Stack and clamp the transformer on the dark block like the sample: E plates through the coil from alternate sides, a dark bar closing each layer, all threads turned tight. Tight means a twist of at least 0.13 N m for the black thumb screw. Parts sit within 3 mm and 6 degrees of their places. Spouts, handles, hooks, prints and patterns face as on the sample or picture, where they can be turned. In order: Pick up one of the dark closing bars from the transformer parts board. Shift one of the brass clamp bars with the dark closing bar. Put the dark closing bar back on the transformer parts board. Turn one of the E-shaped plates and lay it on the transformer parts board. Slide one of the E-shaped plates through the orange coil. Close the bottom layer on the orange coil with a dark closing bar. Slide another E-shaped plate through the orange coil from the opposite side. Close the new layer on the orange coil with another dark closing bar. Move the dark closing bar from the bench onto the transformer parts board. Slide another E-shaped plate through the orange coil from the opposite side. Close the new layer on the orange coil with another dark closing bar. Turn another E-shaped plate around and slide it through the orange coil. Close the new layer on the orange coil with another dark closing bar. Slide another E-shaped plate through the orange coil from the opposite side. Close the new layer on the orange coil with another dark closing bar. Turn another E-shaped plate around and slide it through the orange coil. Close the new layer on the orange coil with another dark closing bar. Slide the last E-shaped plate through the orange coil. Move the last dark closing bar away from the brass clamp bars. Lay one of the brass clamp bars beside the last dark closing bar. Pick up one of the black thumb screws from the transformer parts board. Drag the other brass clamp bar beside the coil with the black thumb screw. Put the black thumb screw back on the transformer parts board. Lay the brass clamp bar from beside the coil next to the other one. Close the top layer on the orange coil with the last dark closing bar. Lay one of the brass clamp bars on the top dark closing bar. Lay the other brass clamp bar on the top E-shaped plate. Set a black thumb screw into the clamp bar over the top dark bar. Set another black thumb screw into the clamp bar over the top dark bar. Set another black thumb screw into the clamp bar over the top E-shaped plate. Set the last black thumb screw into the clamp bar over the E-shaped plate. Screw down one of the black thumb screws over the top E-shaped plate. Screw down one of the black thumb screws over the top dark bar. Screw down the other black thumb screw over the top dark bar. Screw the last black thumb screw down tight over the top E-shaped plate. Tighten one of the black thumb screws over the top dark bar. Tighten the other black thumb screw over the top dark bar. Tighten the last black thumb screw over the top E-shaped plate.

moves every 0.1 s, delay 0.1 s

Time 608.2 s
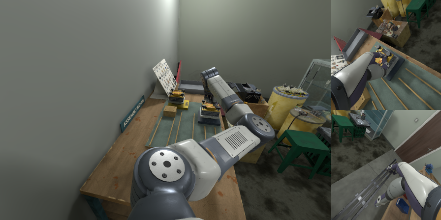C531 R642568246500600500599500512096t515488623i521606624m504606625r487607622l472604602e595546166 L567601424492599488443486419000t533422595i530393622m505460564r490462559l478462555e566570334 E583531

L517505498
L516506491i501499500e508502488
L510504485i502500500e510502485
L502501482e509503486
